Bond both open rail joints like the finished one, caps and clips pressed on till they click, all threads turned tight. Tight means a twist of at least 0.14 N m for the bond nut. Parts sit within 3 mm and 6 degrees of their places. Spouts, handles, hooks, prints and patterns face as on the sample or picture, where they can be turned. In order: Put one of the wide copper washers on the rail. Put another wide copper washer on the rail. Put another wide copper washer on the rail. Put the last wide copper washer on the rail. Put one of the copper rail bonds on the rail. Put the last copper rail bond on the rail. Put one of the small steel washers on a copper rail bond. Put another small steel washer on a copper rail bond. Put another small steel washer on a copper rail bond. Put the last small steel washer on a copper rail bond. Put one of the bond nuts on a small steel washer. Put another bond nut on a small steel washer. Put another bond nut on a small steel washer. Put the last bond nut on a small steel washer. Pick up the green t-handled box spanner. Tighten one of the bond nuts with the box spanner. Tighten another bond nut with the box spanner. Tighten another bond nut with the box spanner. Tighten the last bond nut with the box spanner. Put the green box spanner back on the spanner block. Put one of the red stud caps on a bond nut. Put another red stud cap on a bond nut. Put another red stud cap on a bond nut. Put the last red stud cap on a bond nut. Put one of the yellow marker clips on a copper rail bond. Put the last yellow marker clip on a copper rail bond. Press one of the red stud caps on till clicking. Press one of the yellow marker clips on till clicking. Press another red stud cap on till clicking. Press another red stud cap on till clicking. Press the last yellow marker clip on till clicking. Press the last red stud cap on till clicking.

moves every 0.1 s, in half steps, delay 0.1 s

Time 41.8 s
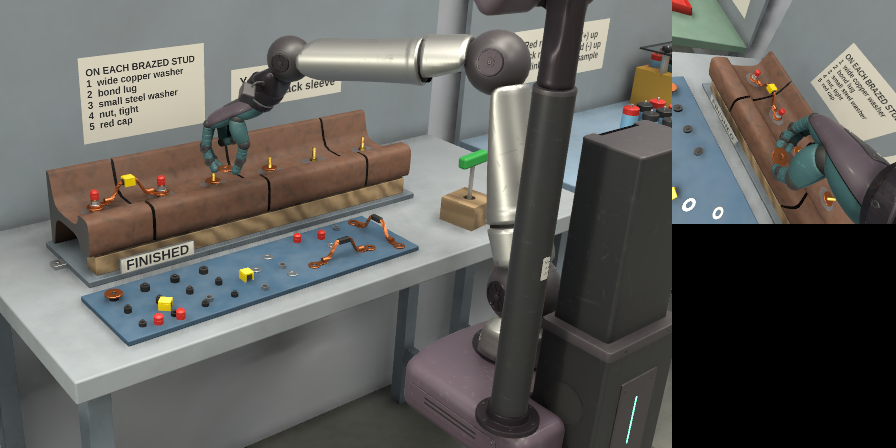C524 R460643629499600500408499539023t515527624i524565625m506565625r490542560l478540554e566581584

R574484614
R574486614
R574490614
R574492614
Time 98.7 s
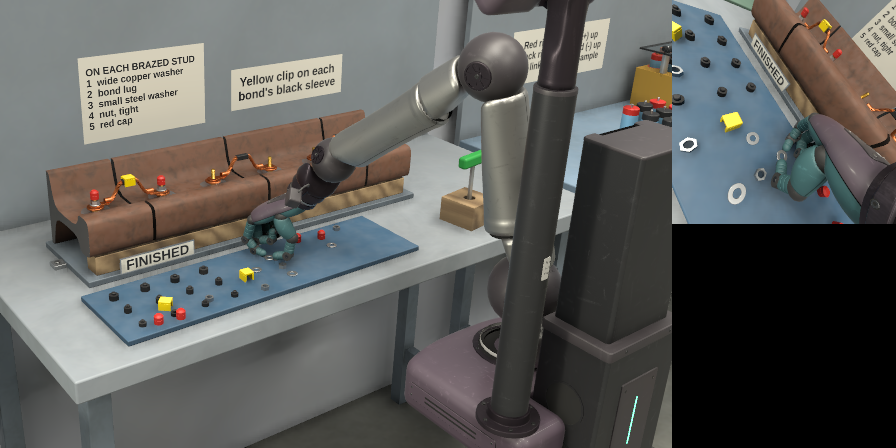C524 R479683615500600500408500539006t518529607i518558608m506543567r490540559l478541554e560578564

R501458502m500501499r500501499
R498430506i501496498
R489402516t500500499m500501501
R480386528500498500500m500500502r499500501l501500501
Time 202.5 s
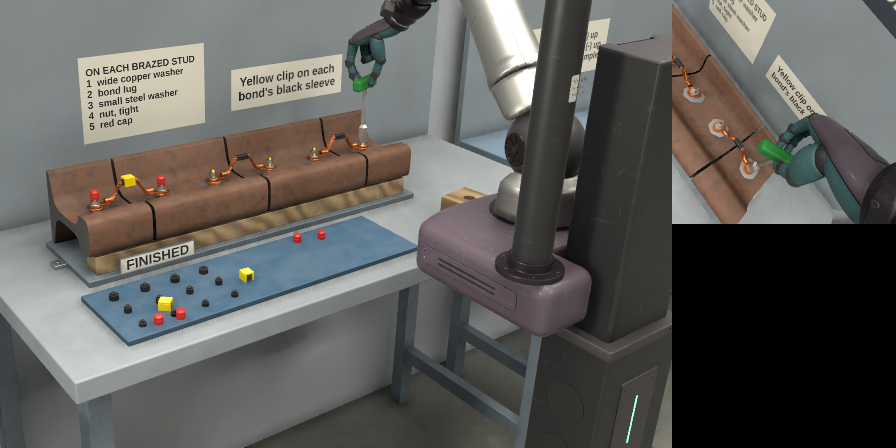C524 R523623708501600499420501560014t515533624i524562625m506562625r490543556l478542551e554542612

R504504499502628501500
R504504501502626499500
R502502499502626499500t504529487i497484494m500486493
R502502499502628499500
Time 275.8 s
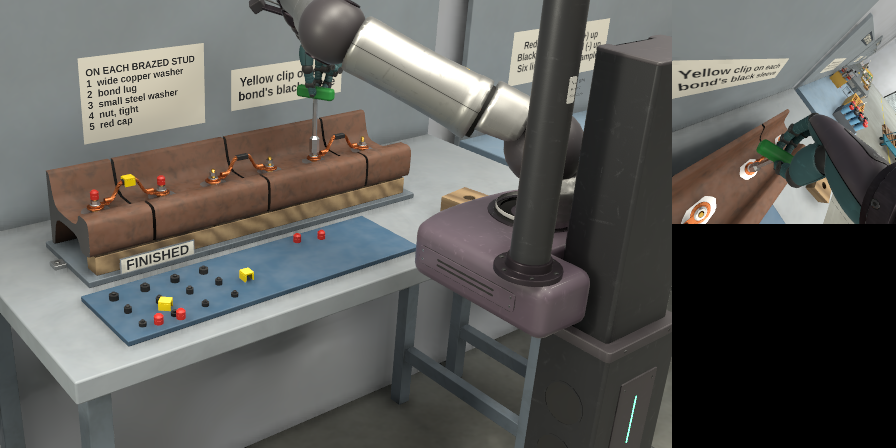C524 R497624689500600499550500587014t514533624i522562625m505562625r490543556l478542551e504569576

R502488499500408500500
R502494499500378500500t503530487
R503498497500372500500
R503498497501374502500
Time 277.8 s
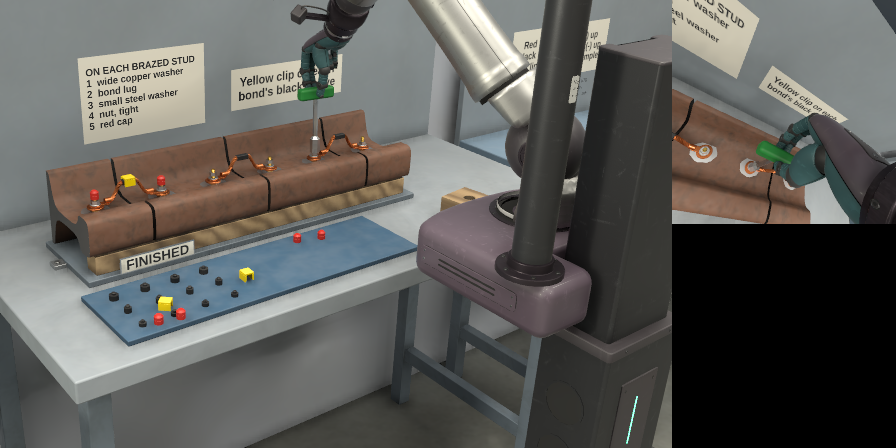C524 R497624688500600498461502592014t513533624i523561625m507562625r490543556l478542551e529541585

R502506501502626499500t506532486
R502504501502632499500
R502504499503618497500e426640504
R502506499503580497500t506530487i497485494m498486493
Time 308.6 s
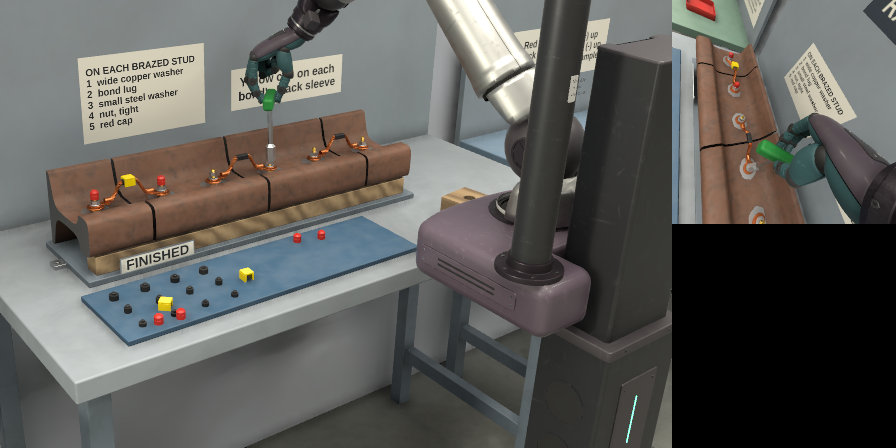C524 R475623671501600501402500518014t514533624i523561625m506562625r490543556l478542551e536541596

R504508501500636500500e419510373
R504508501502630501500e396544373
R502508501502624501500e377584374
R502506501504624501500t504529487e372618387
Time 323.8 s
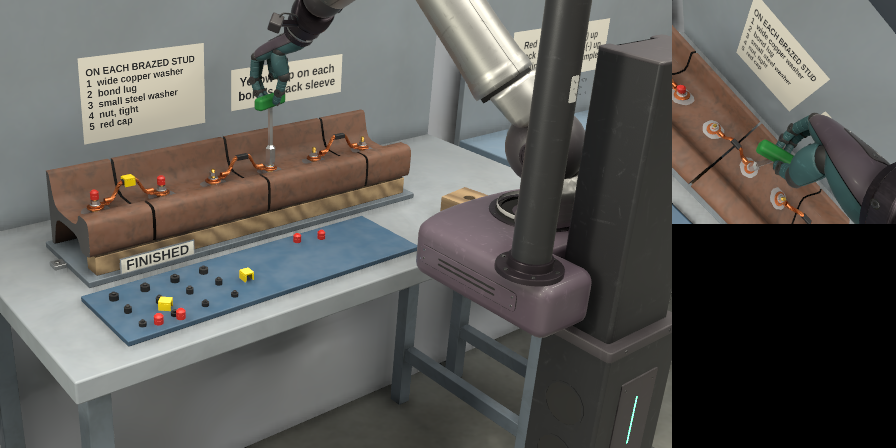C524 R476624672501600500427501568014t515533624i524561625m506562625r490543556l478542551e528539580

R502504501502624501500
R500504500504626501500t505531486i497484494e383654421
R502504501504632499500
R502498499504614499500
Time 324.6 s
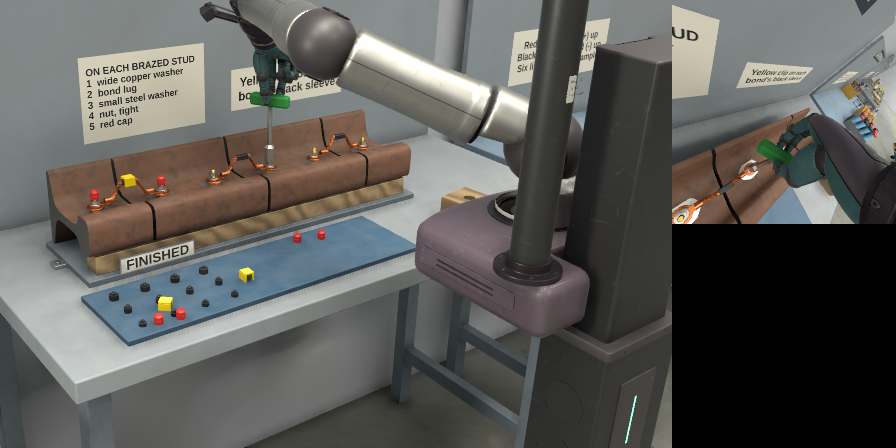C524 R475623672500600500534499594014t515533624i522562625m506562625r490543556l478542551e500571562

R503494497500380500500
R502498499500378500500
R502498499502378501500e618372589
R501496498502378501500
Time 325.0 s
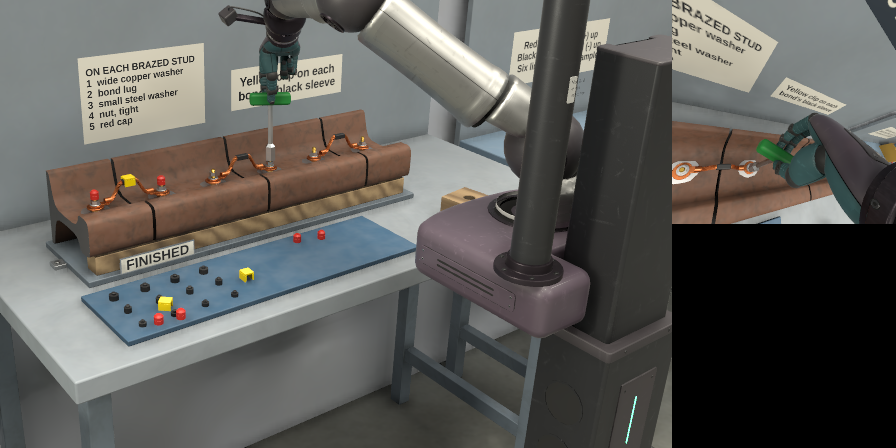C524 R476623672501600499475501597014t515533624i522562625m506562625r490543556l478542551e512551564

R501492496502376501500
R501490498501370502500t504530487
R501488498501364504500e569502625
R502490501499358504500e542536626
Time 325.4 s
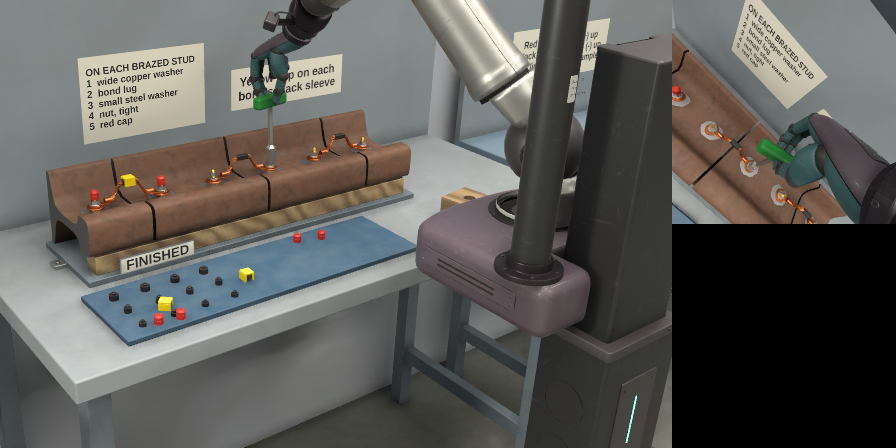C524 R475623671503600500418502557014t515533624i522562625m506562625r490543556l478542551e530538583

R504498499499380504500
R504510499499422504500
R504514499499490504500
R502510499499558502500t503529487i498484494
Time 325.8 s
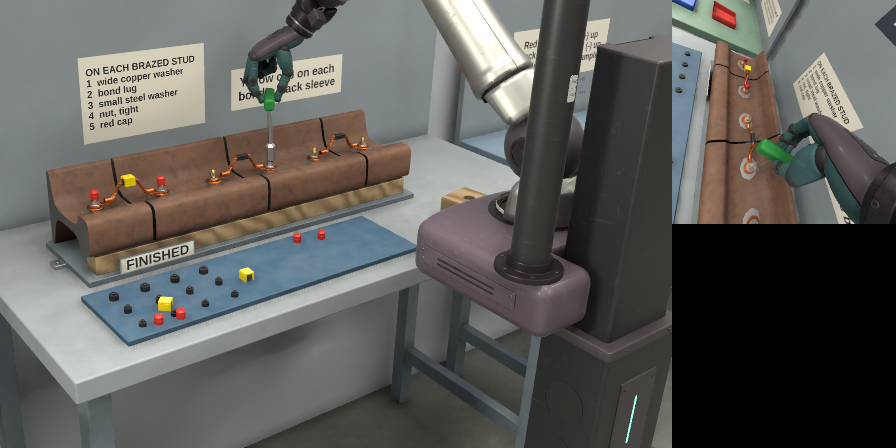C524 R475623671501600501400501492014t515533624i522562625m506562625r490543556l478542551e536543600

R502506499498608499500e481462414
R502506499498632499500
R504508501500638500500e437492376
R506508502502634501500t504530486e411524373
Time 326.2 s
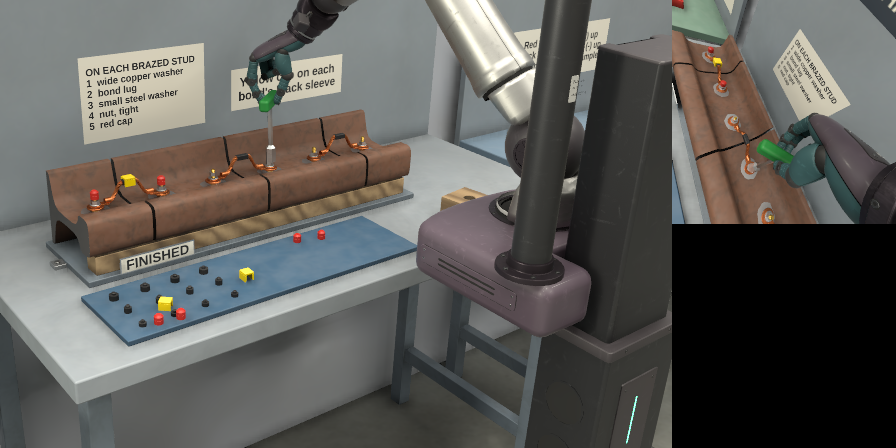C524 R475624671501600500406501535014t514533624i522562625m506562625r490543556l478542551e534539590

R506508502502628501500e387562371
R504506501502624501500e372600377
R502504501502624501500t504531485i499483493m500485493
R500504500502626501500
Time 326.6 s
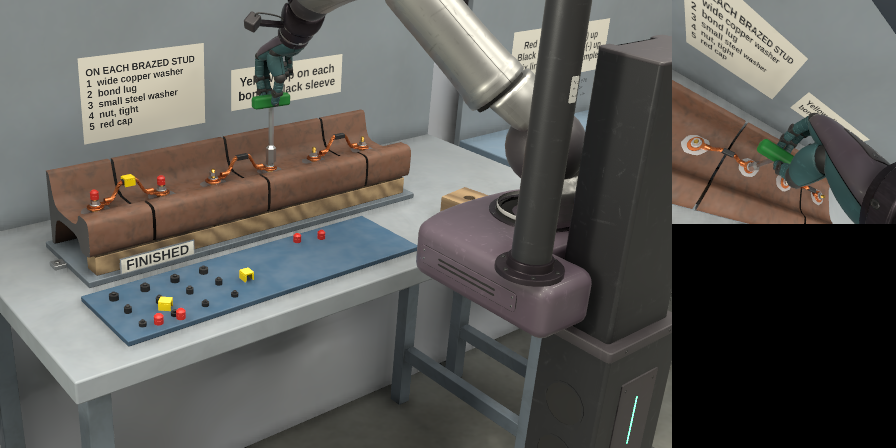C524 R476624672500600499455501589014t514533623i522562625m506562625r490543556l478542551e518545570

R500504500504632499500t504533485i498482493
R502504499504614499500
R502504499504576499500
hold
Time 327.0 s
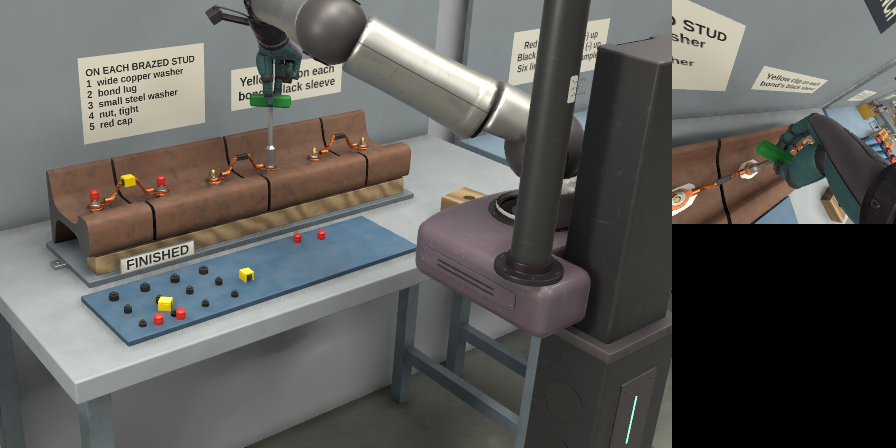C524 R475624672500600500523500597014t514533623i522561625m507562625r490543556l478542551e502568561

hold
hold
Rt504532486i499484494
R502502499
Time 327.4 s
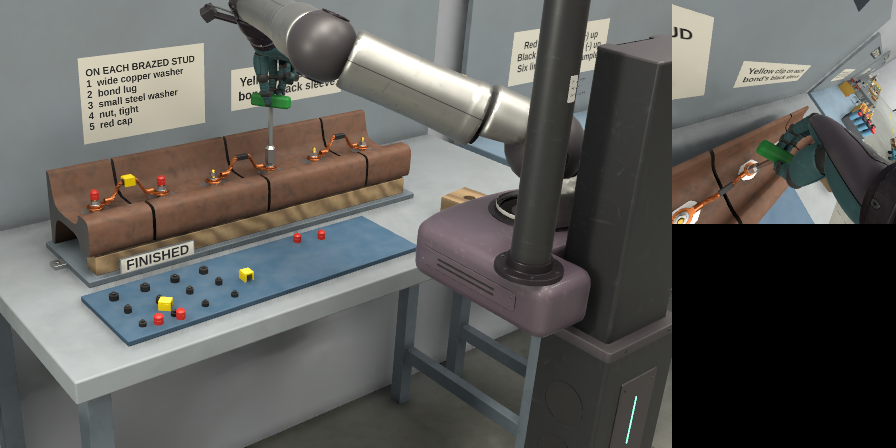C524 R476624672500600501538499593014t514533623i522561625m507562625r490543556l478542551e500572562

R502494499e498506501
R502486499500494500500e501498498
R502486501500456500500e516460486
R502486501500414500500t504530487m499486494e541410487
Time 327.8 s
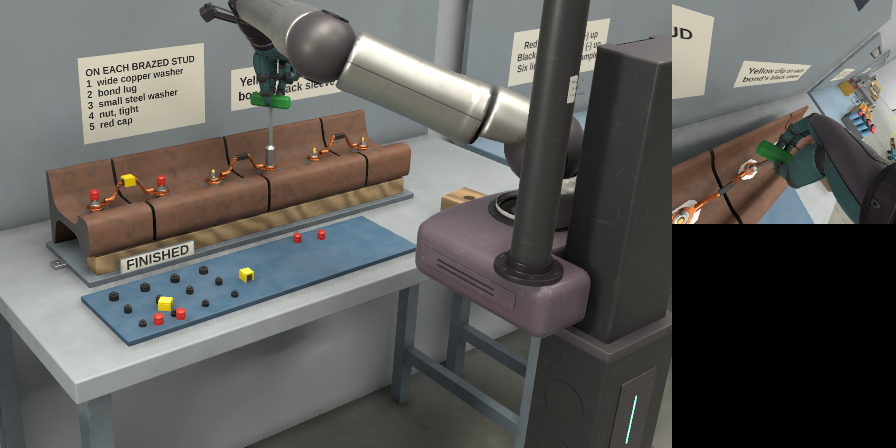C524 R476624672500600501537499593014t514533623i523561625m507562625r490543556l478542551e500573562

R504492499500386500500e571370505
R503496497500378500500t504529488i497485494m499487494e594356541
R503498497500378500500
R501498498502378501500t504528488
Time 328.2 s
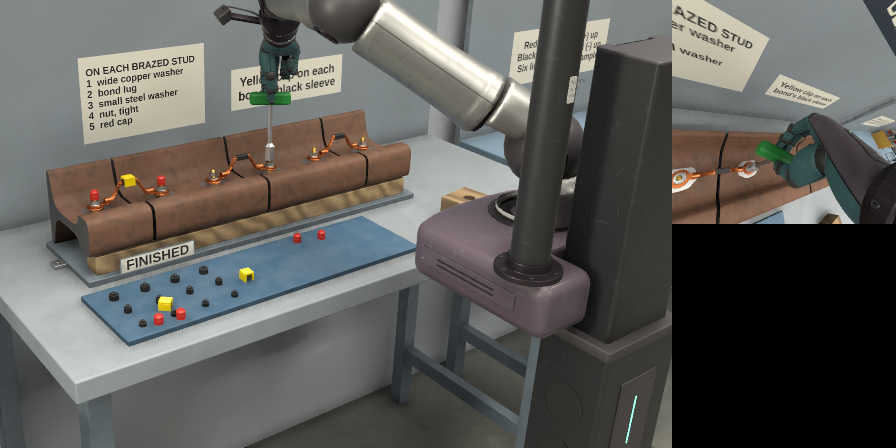C524 R476623672501600499484501599014t514533623i523561625m508563625r490543556l478542551e509555562

R501494498501376502500i499486495e621412617
R501490498501372502500
R501488498501366502500
R501490498501360504500e556520626
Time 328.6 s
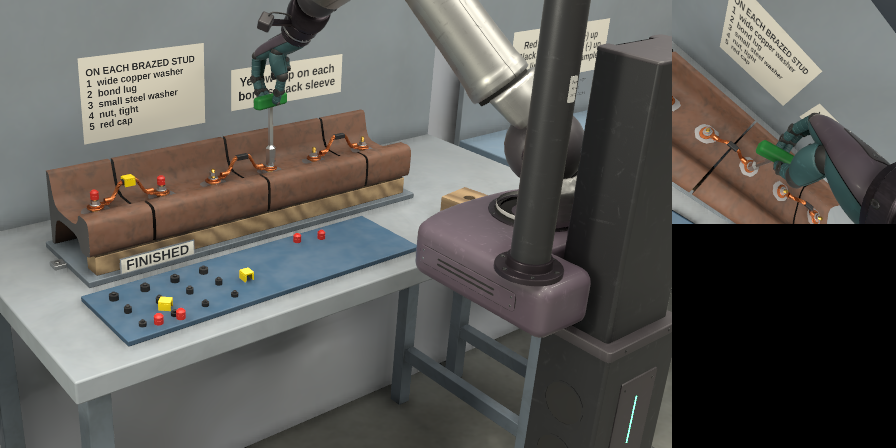C524 R476623671502600500424502564014t514533624i523561625m508562625r490543556l478542551e528539580

R502492499499364504500e531546621
R504504499499400504500
R504512499497452503500
R504514499498526501500t505528488
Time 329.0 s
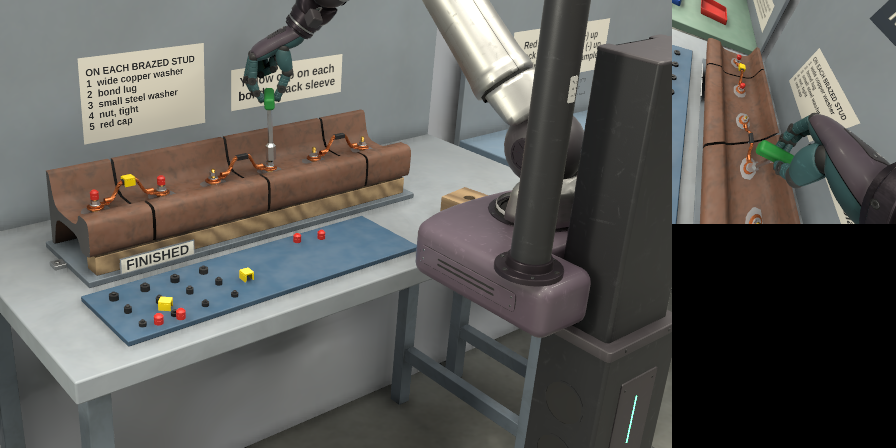C524 R475623671501600502400501496014t514533624i523561625m508563625r490543556l478542551e536543599

R502508499499586502500
R502506499500624500500e473460397
R504506499500636500500t505529488i497485495
R504508501500636500500e423508375
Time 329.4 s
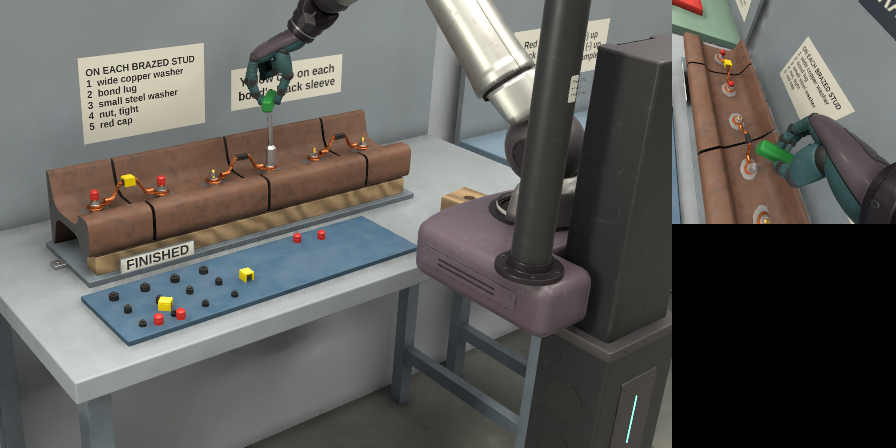C524 R475624671501600501403500526014t515533623i523561625m508562625r490543556l478542551e535539592

R503508503502630501500e399542372
R503506503502626501500e378582372
R504506501502624501500
R502504501504624501500
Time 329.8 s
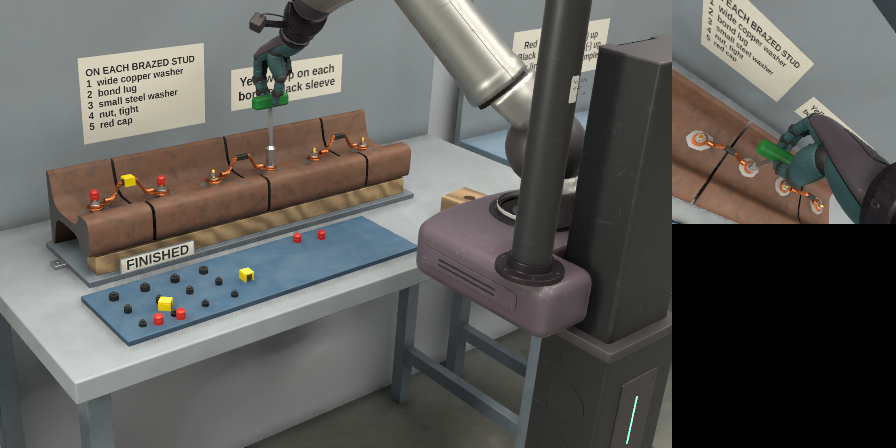C524 R476624672501600499447501585014t515533624i522561625m508562625r490543556l478542551e521543572

R501504498504630501500
R501502498504628499500e414656480
R502494499502596499500
R504488499502548499500
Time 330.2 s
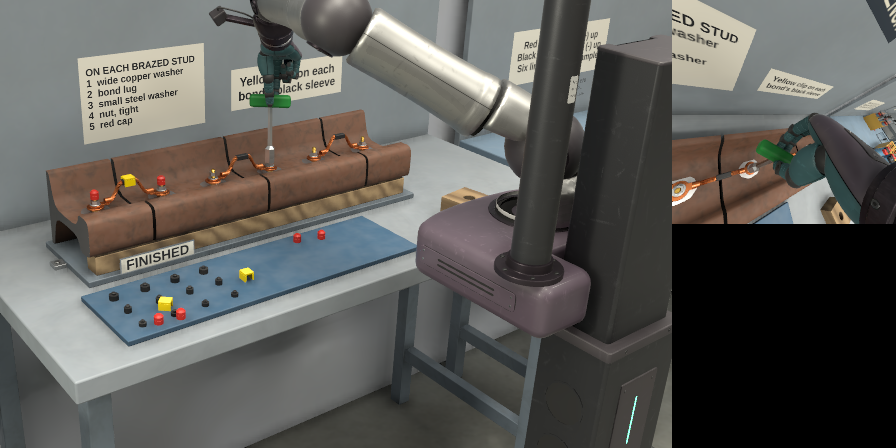C524 R475624672500600500515500599014t515533624i522561625m508562625r490543556l478542551e503566561

R504486499500478500500
R504486499500420500500
R502492499500386500500t504527488i499485494
R502496499500376500500e593358539
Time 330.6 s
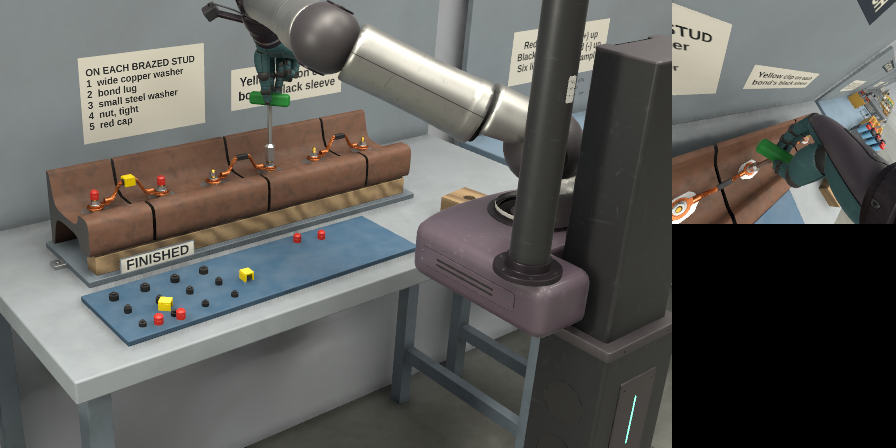C524 R475623672500600500519500598014t516533624i522562625m508562625r490543556l478542551e502567561

R502498499502378501500
R501496498502378501500
R501494496502378501500
R501490496501372502500t503529488m498487494e607450623
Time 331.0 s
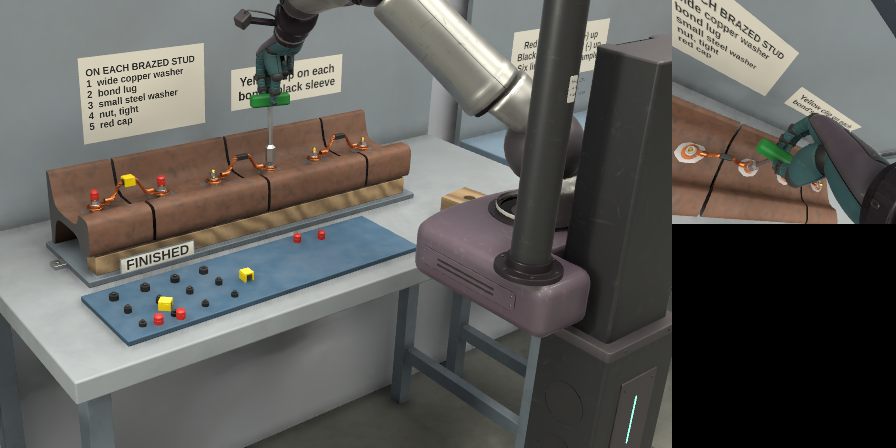C524 R476624672501600499451502587014t516533624i523562625m508562625r490543556l478542551e519544570

R501490498501366504500e581486625
R501490498501360504500e554520625
R502494501499364504500e532546621
R504504501499400504500
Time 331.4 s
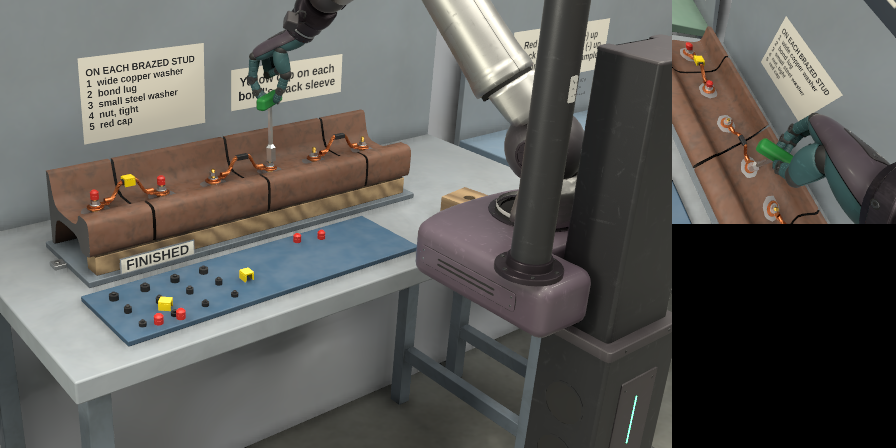C524 R475623671502600501405502530014t516533624i523562625m507562625r490543556l478542551e534539590

R506514502499452504500t502528488
R504514499499526502500
R502506499499586502500
R502506499500624500500e471462396
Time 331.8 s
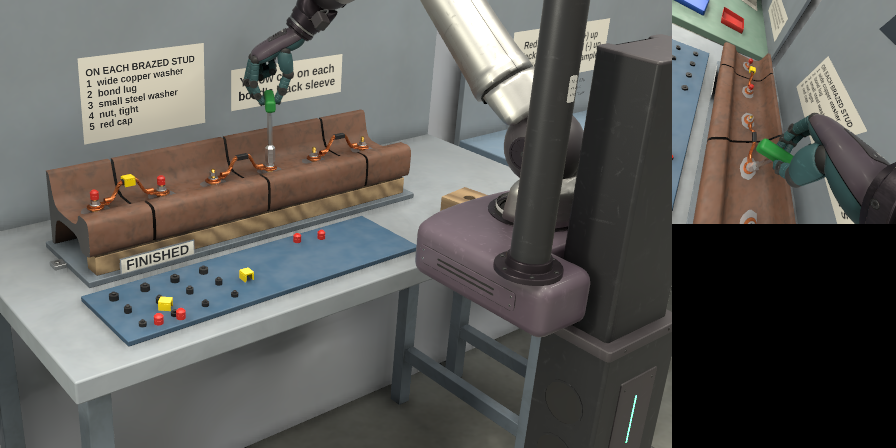C524 R475624672500600501400500493014t515533624i522562625m507562625r490543556l478542551e536543600

R504506499500636500500
R504508501500636500500
R504508501499630502500e399542372
R502506501501626502500
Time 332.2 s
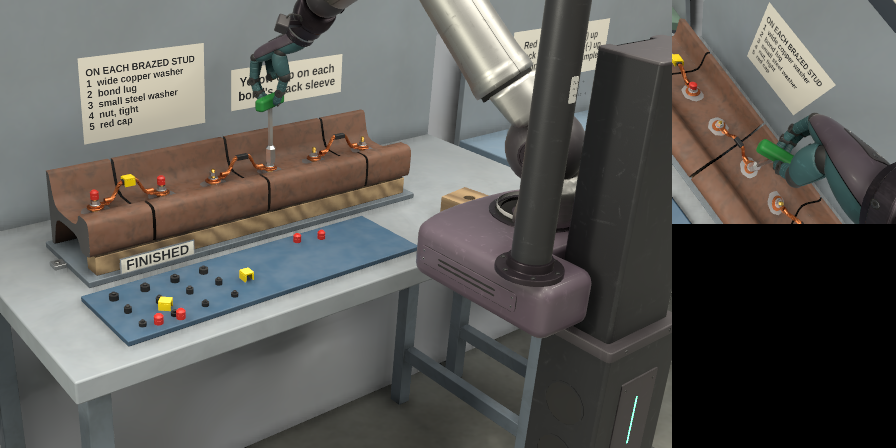C524 R476624671501600500420501560014t515533624i522562625m507562625r490543556l478542551e530538582

R502506501502624501500t504529487i499485494m499486494
R500504500502624499500
R500504500502630499500
R502504499504628499500t504531486i497485494e414656480
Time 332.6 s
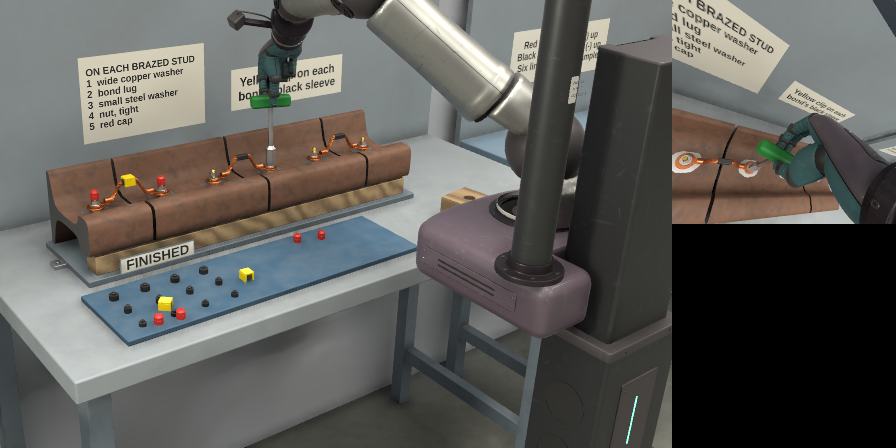C524 R476624672500600499479501598014t515533624i524561625m507562625r490543556l478542551e511553564

R502504499504596499500
hold
Ri499484494
hold
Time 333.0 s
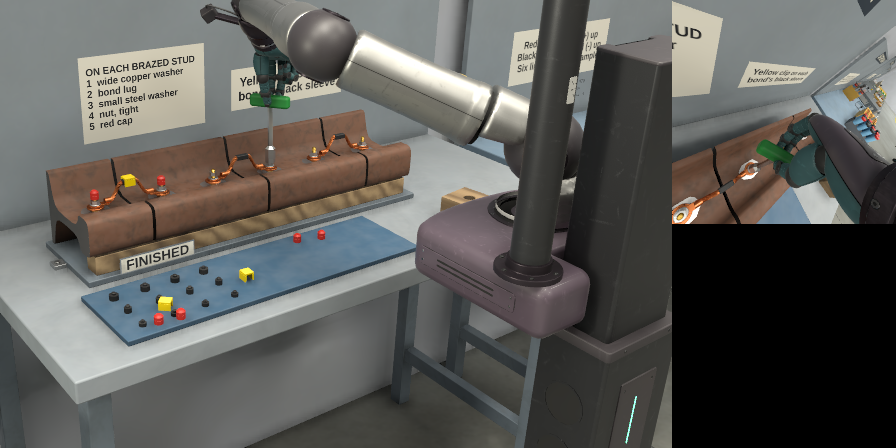C524 R475624672500600501535499594014t515533624i522562625m507562625r490543556l478542551e500573562

Rt504532485i498483494m499485493
hold
R504498499500502500500t504531486i497484494
R504490499
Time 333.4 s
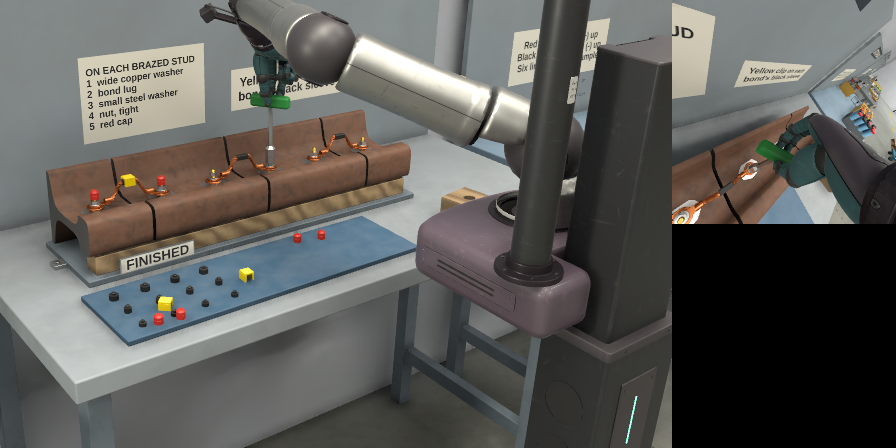C524 R476624672500600500537499593014t515533623i523562625m507562625r490543556l478542551e500573562

R502486501500478500500t504529487m498486494
R502486501500434500500
R502490499500398500500t504528488i499485494
R505494497500380500500e581362521
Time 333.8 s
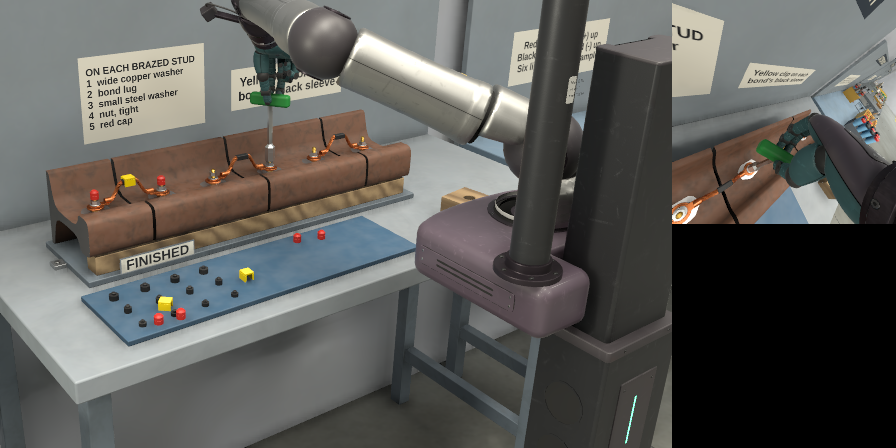C524 R475623672501600500526500597014t515533624i522562625m506562625r490543556l478542551e501569561

R502498499502378501500
R502498499502378501500
R501496498501378502500e623396611
R501492498501374502500
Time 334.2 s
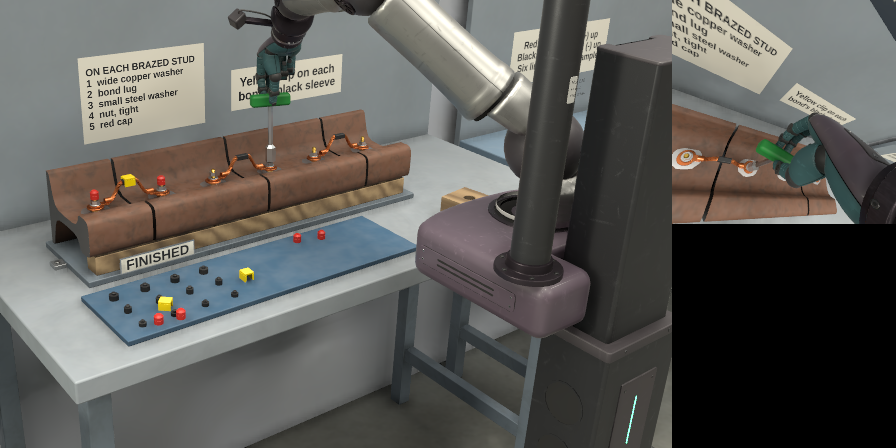C524 R476624672502600499459501591014t515533624i524561625m506562625r490543556l478542551e517547568

R499490498501368502500
R499488498501362504500e569502625
R501488498499358504500e542536626
R504496499499380504500
